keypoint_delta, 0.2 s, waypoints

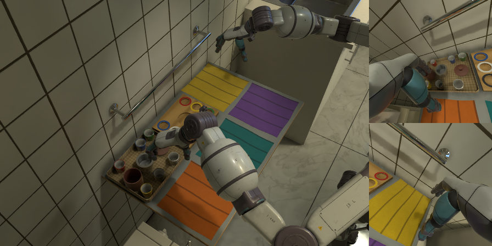R 198 1112 1317, 0 100 0, -85 0 52, 119, tips 21 -14 152, 30 130 154, 6 130 155. L -78 1099 734, 2 100 0, 99 -2 -13, 100, tips 22 3 153, 30 -118 155, 6 -118 154. Base. Camera 1278, -2 78 63, 100 2 0

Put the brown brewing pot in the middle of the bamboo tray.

R500500500 L460511497503501508492499488i500500500m500500500 B500500500
